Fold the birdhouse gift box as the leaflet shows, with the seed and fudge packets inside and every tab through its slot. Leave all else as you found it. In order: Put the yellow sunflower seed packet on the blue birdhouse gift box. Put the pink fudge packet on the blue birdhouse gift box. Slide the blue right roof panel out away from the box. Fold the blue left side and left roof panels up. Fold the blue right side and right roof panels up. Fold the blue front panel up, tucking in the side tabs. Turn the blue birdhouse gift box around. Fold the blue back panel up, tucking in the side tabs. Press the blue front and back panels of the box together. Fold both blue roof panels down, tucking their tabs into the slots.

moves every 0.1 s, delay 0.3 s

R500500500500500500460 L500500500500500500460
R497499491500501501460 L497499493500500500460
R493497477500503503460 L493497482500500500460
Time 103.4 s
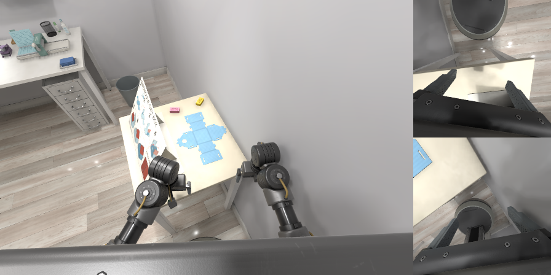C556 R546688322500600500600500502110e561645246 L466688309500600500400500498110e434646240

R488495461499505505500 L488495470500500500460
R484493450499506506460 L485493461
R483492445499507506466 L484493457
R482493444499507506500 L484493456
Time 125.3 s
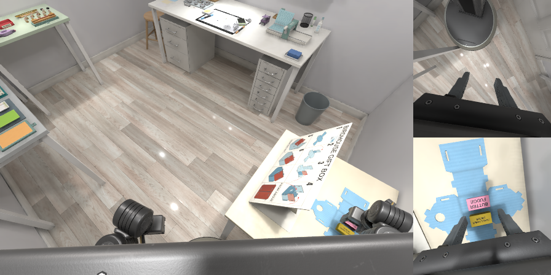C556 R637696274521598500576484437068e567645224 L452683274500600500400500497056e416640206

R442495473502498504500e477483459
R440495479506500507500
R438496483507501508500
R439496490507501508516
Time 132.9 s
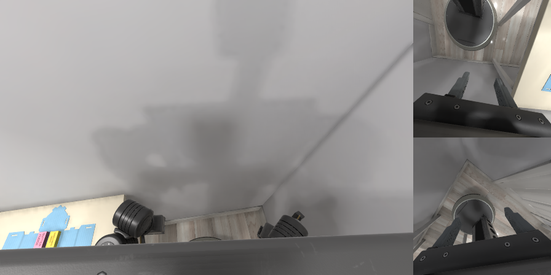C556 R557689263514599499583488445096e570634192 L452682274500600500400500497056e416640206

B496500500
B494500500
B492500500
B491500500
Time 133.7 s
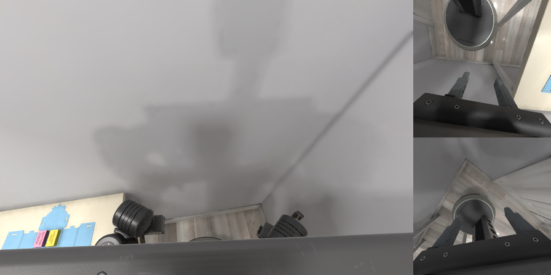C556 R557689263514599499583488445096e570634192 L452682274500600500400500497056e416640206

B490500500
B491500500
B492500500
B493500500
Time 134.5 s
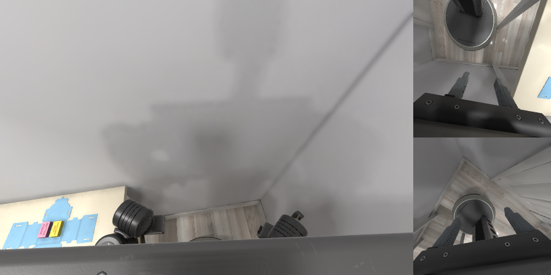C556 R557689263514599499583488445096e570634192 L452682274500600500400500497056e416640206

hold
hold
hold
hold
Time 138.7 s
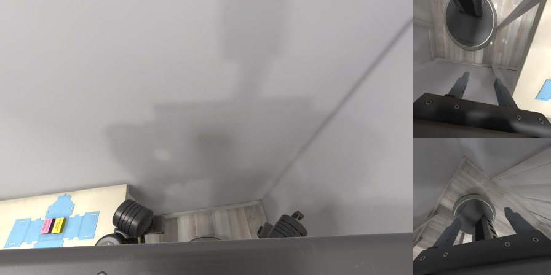C556 R557689263514599499583488445096e570634192 L452682274500600500400500497056e416640206

B541500500
B532500500
B516500502
B503500512
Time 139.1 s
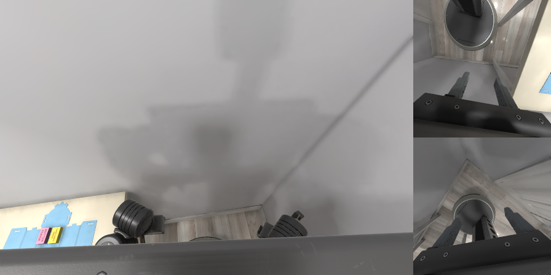C556 R557689263514599499583488445096e570634190 L452682274500600501400500497056e416640205

B498500528
B499500545
L499501503 B500500555
R499501506 B500500555
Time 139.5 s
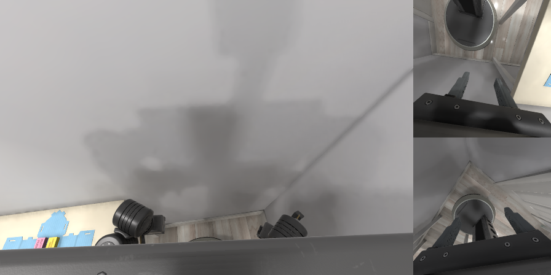C556 R557689263514599499583488445096e570634191 L452682274500600500400500497056e416640207

B500500546
B500500528
B498500510
R501500499 B493500500
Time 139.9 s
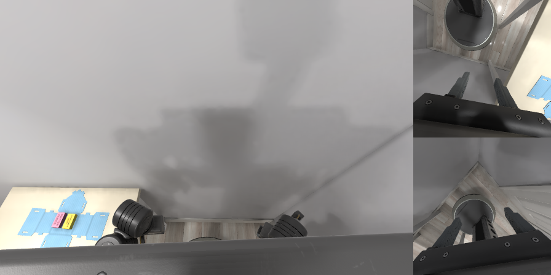C556 R557689263514599499583488445096e570634189 L452682273500600500400500497056e416640206

B484500498
B475500498
L500499497 B465500499
B457500499
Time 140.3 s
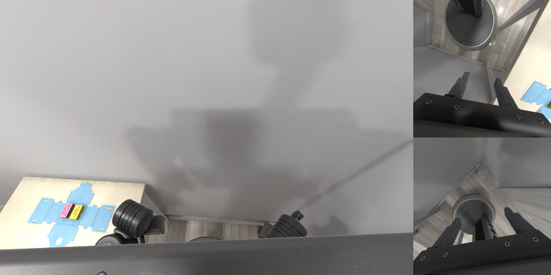C556 R557689263514599499583488445096e570634192 L452682274500600500400500497056e416640206

B450500500
B444500500
B439500500
B434500500
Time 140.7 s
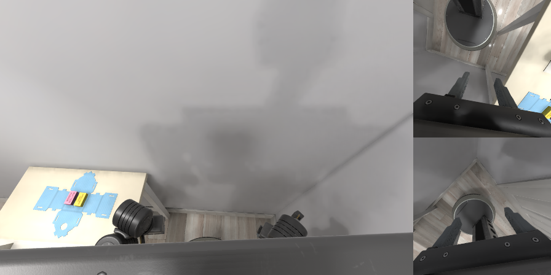C556 R557689263514599499583488445096e570634192 L452682274500600500400500497056e416640206

B430500500
B428500500
B428500499
B427500499
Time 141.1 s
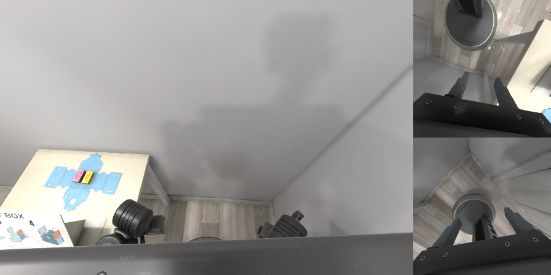C556 R557689263514599499583488445096e570634195 L452682273500600500400500497056e416640209

B430500500
B432500500
B436500500
B443500500
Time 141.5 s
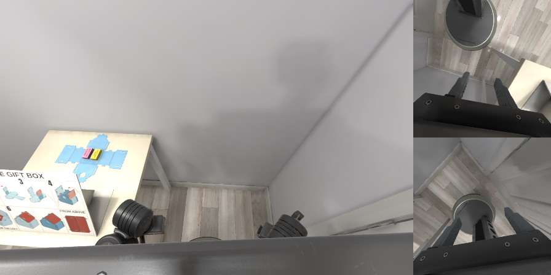C556 R557689263514599499583488445096e570634196 L452682274500600500400500497056e416640210

B449500500
B456500500
B463500500
B471500500
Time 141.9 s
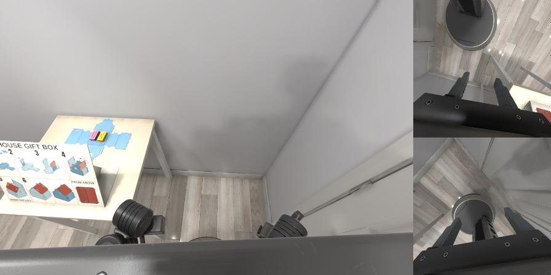C556 R557689264514599499583488445096e570634196 L452682275500600501400500497056e416640210

B481500500
B490500500
B499500503
B507500513
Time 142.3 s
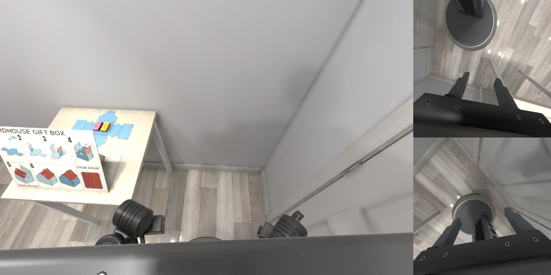C556 R557689264514599499583488445096e570634194 L452682274500600501400500497056e416640208

B514501526
B520501540
B526501550
B531502559
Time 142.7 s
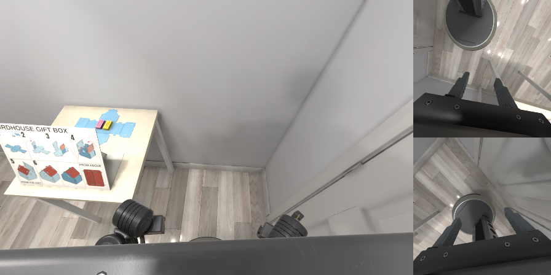C556 R557689263514599499583488445096e570634191 L452682274500600500400500497056e416640207

B535502568
R499500502 B537503573
L499500500 B539503576
B540503577
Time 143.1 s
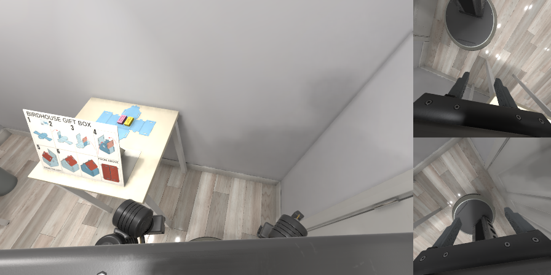C556 R557689263514599499583488445096e569634189 L452682274500600500400500497056e415640207

B540503576
B538503573
B535503568
B531502559
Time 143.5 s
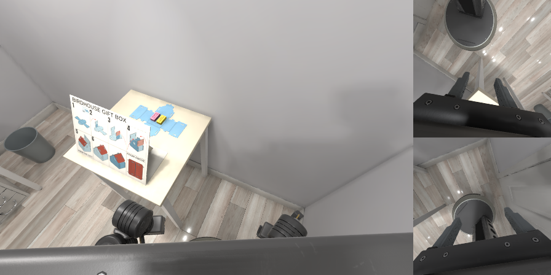C556 R557689263514599499583488445096e569634188 L452682274500600500400500497056e415640206

B526502549
L500500499 B520501538
B514501527
R501500498 B507501514
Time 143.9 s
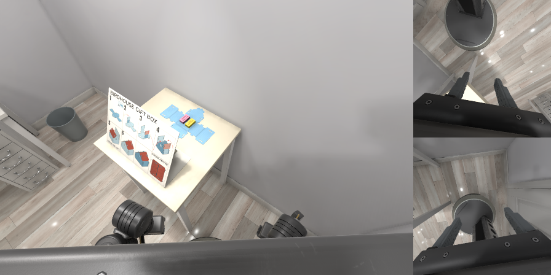C556 R557689263514599499583488445096e570634192 L452682273500600500400500497056e416640205

L501499499
hold
hold
hold
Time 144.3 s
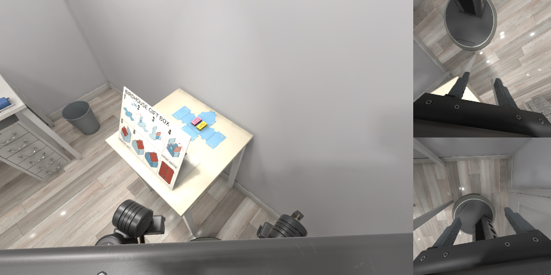C556 R557689263514599499583488445096e570634191 L452682274500600500400500497056e416640205

hold
hold
hold
hold
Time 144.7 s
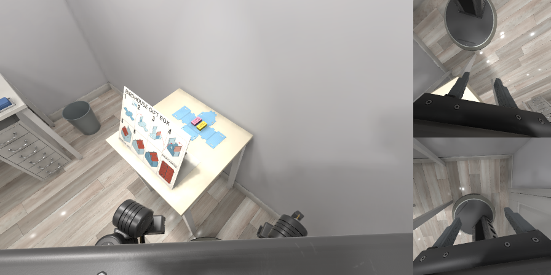C556 R557689263514599499583488445096e570634192 L452682274500600500400500497056e416640206

R505499514500490497514 L505502503503510500510
R511499530499479494500 L511505508506521500500
R517498548499468490500 L516508514510531500500
R519498557499462488500 L519509516511536499500
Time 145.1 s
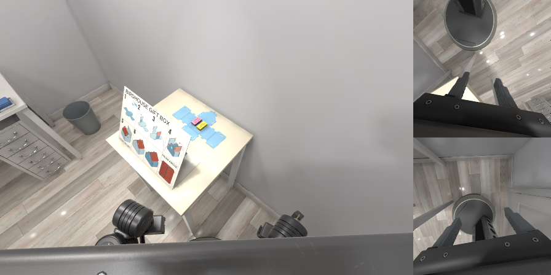C556 R557689263514599499583488445096e570634192 L452682274500600501400500498056e416640206

R517496563500457487500 L520509517512539499500
R512495565500456488500 L521509515513540499500
R505493565502458489500e518507557 L521509514513540500500
R499492565503460491500 L521508513514540500500
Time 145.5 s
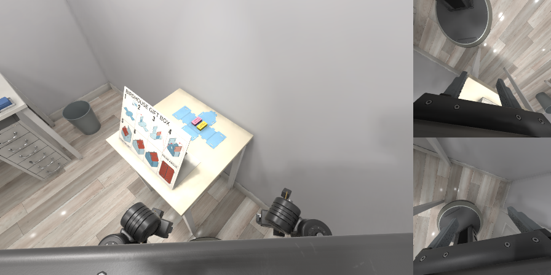C556 R564688284527596509596473492110e578641212 L460686279504599514410498544066e411640209

R495493556503465493500 L519506511513534501500
R494494548503470494500 L517504509511529502500
R492495543503473495500 L514503506510525503500
R490494541503474495500 L515503503510524502500e466481575
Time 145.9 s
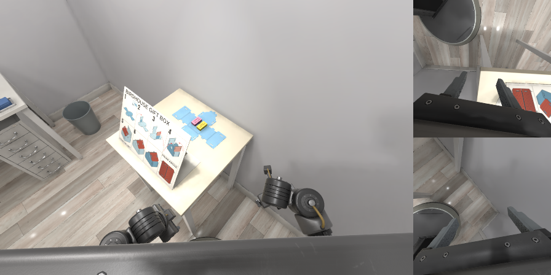C556 R565685309530591527583461540110e585643233 L468689284515595527443486581066e400639220

R488494540503473496500 L511504502510524503500e477481565
R486494539504472496500 L512504501510523503500
R485493537504472496500 L512502502510523503500
R486495534503473496500e550448572 L512501502511523504500
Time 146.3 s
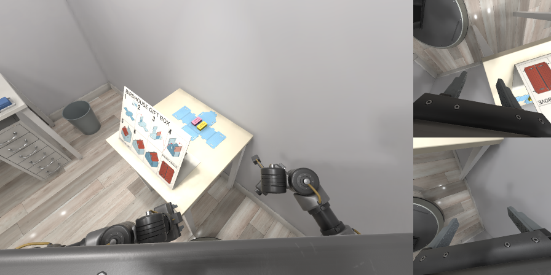C556 R563683323526588539563454562110e591641245 L472690286520592533470474592066e388634244

R485496532503474496500e541447560 L513501501511523504500
R483496533504471496500e533451547 L514500500512525504500
R477493535505465496500e522456540 L517499499514529505500
R472492537506459495500 L519498499518534507500
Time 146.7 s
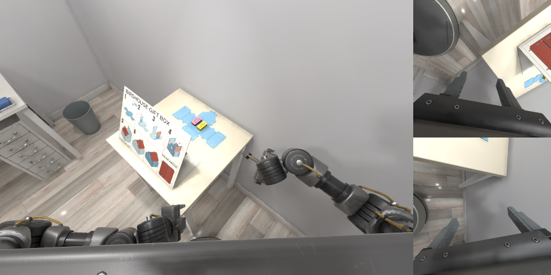C556 R556681338514585551530447579110e611622276 L478691287528588539504458591066e387629264

R469491537507455494500 L521497499520536508500
R468492534507454494500 L521496501520536508500
R468492528507455494500 L520494504521535509500
R468493522507455494500 L520490509522535510500
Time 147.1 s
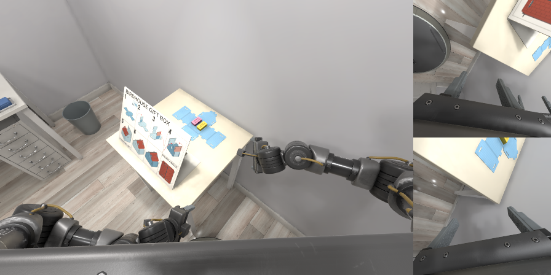C556 R547679353492581559484441579110e617608291 L485690287539581544542442570066e391628271

R469493518507455494500 L520487515523534511500
R472493515507455493500 L519484524525532513500
R475493513508456492500 L519481532526529514500
R478493513508456491500 L518478538528527515500e516483536
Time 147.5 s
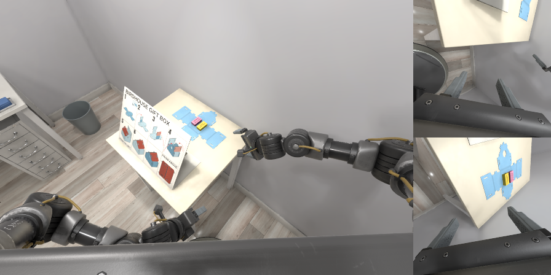C556 R537677361469578554443439555110e616602297 L491688289549575545570435531066e394627275

R479492514508457489500 L519474542529526515500
R480491517509458486500e467471536 L519472544530525517500e515482531
R480490520511460482500e459468537 L519469545531523518500e513486523
R479489525513463479500e451467535 L518468543531521518500
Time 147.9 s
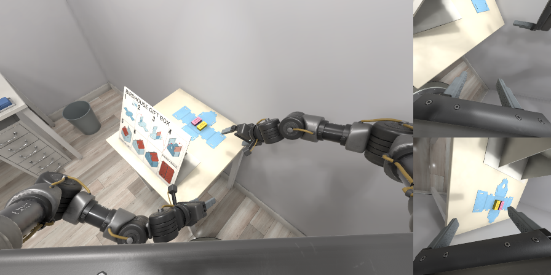C556 R527674368449579535416446500110e608593309 L500679303555566551583451473066e401620291

R476486530516466476500e441466534 L519465543532520518500
R476486532516470475500 L519466541530519517500
R479487529515477478500 L516471535526516515500
R485491521511485484500 L511479525518511510500
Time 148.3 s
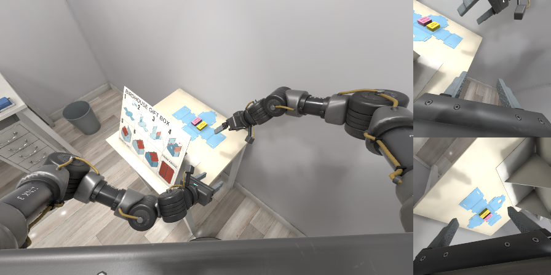C556 R521670375454585524416468456110e596583320 L506668318557557559578484439066e405616298

R493495511506492491500 L506488512510506505500
hold
hold
hold
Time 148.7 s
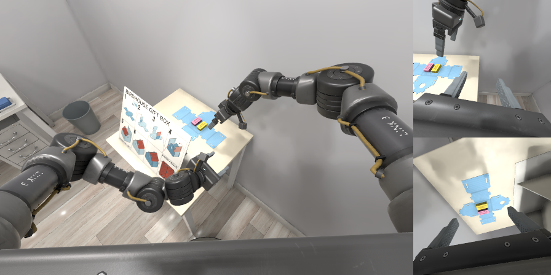C556 R514666386471591529429500429110e574573328 L513658330561547564564519426066e412606308

R499500500
R499500500
hold
R500500499 L500500500
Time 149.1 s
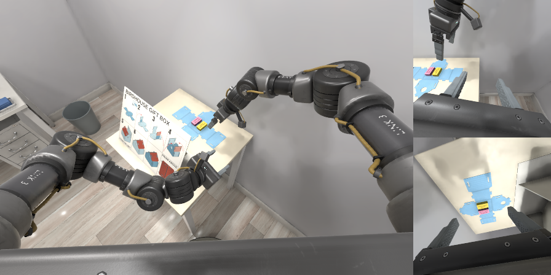C556 R513666386471591529429500429110e573573329 L512658330561547564564520426066e411606308

hold
hold
hold
hold
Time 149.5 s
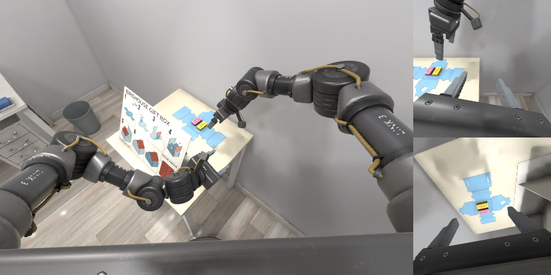C556 R513666386471591529429500429110e573573329 L512658330561547564564520426066e411606308

R499502500e500503500 L500503500e501503501
R499508500e500508500 L500508500e501509501
R500516500e500516500 L500516500e500516500
R500523500e499522500 L500522500e500522499
R500529500e499527499 L500529500e501526498
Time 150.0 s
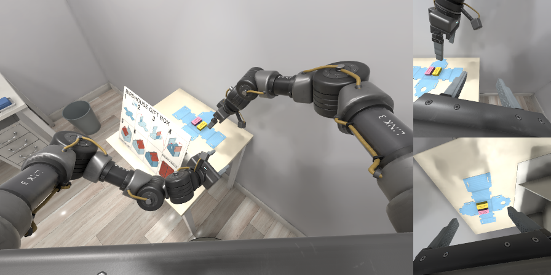C556 R513666386471591529429500429110e573572329 L513658331561547564564520426066e411606308

R500528500e499527499 L500528500e501527498
R500526500e500525500 L500526500e501525499
R500523500e500523500 L500523500e500524500
R500524499e500524500 L500524500e500524500
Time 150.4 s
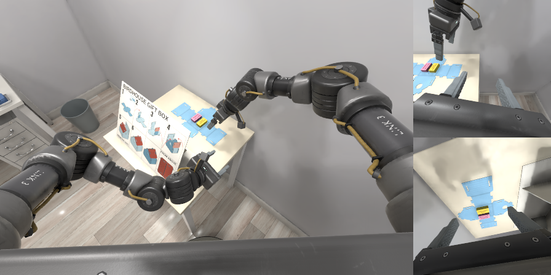C556 R513667386471591529429500429110e573572329 L513659330561547564564520426066e412606308

R500523500e500524500 L500523500e500524500
R500523500e501524500 L500523500e500523500
R500522500e500523500 L500522500e500523500
R500522500e500523500 L500522500e500523500
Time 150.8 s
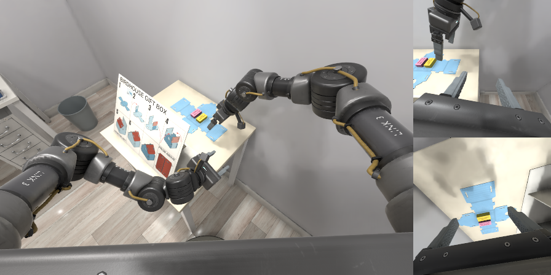C556 R513668386471591529429500429110e573574329 L513660331561547564564520426066e412607308

R500523500e500523500 L500523500e500523500
R500522500e501522500 L500522500e500522501
R500517500e502519501 L500517500e500520502
R500510500e502512501 L500510499e500514502
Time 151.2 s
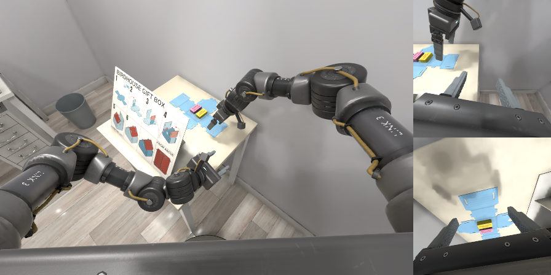C556 R513668386471591529429500429110e573573329 L513660331561547564564520426066e412606308

hold
R500500499
hold
hold
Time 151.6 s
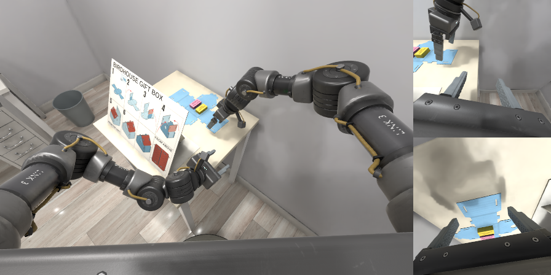C556 R513666386471591529429500429110e573572329 L513658330561547564564520426066e411606308

hold
R500508500
R501516500
R501519500
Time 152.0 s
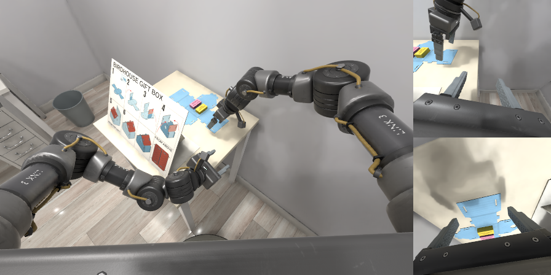C556 R513666386471591529429500429110e573572329 L513658330561547564564520426066e411606308

R501516500
R500511500
R500508500500500500497
R500504500
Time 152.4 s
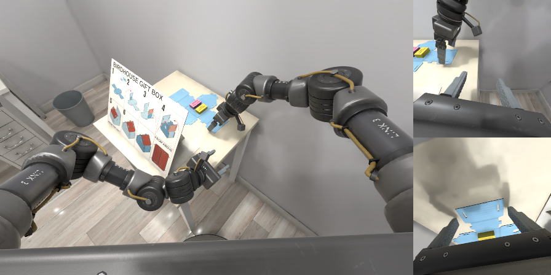C556 R513671386471591529429500429110e572576328 L513658330561547564564520426066e411606308

hold
R500503500500500500497 L500501501
hold
R500503500500500500497
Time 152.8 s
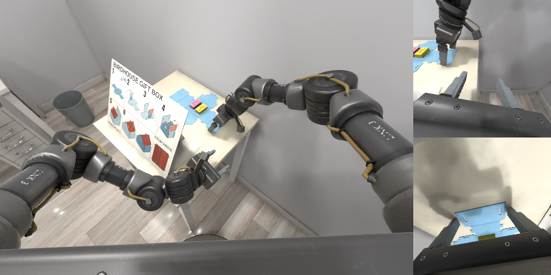C556 R513673386471591529429500429107e571578328 L513658331561547564564520426066e411606309

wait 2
R500502500500500499496
R500501500499500499509
R501500499
R506499495500500500500
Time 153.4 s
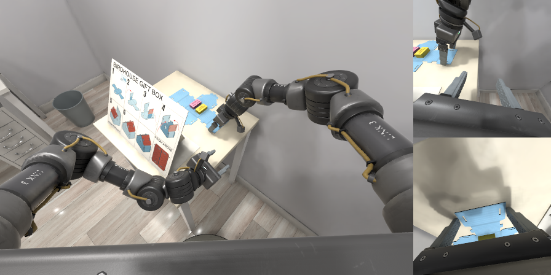C556 R513673386471591529429500429103e571578328 L513658331561547564564520426066e412606309

R513499490
R520499484500499500500
R525500480500498500500
R528500477
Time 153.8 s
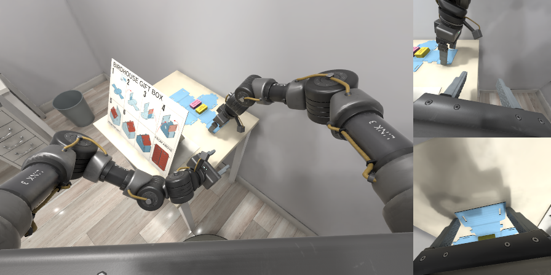C556 R514673385472592529429500429103e572577328 L513658330561547564564519426066e412606308

R530500476500498500500
R530500475
R531500475500498500500
R530500476
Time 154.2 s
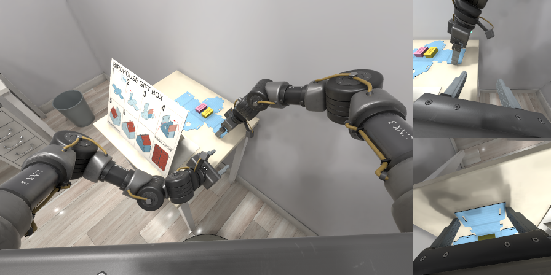C556 R524673377471591529430500428103e588576325 L513658331561547564564520426066e411606308

R530500476500498500500
R530500476499498500500
R529500476499497500500
R526500479500495500500
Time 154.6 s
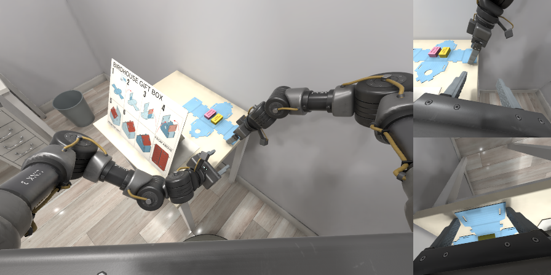C556 R534673369471591528432501427103e598575322 L513658331561547564564520426066e411606308

R522500481500492500500
R519500484500488500500
R516500486500486500500
R513500488500486500500
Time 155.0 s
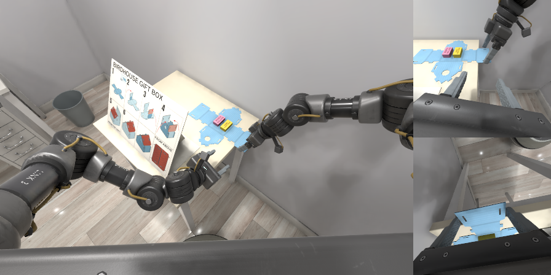C556 R545673360469591527435500424103e611573316 L513658331561547564564520426066e411606308

R509500491500488500510
R505499495500492500500
hold
R500500500
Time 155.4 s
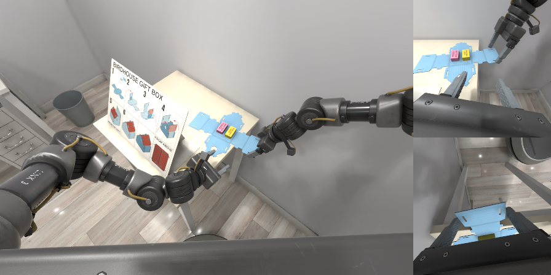C556 R551673354465591521449500414103e617572312 L513658331561547564564520426066e411606308

R499499501
R495489503
R487480506e492486509
R471481514
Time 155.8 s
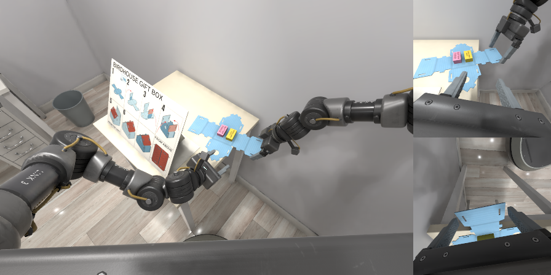C556 R553673353464591519455500411110e618571311 L513658331561547564564520426066e411606308

R456490521
R444497527
R440500529
R438500530
